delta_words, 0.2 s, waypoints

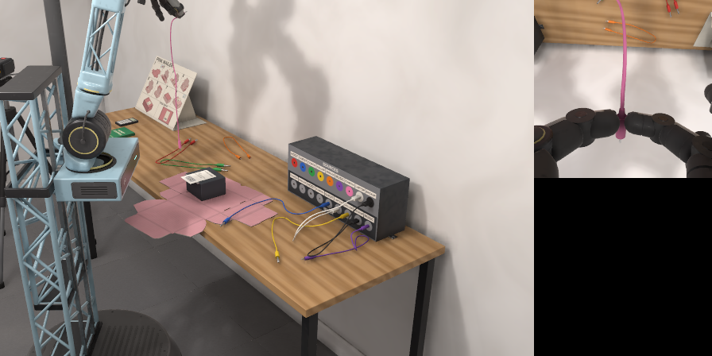R -346 478 2524, 43 85 31, -58 0 81, 4, tips 0 -16 159, 30 95 177, 0 12 161, -30 95 176. Base. Camera 1112, 0 42 91, 100 0 0

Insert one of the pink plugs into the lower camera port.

R right 17 up 2 near 18 tipaway 0 close 4t500512492i500500500m500484490r500500500 B500500500
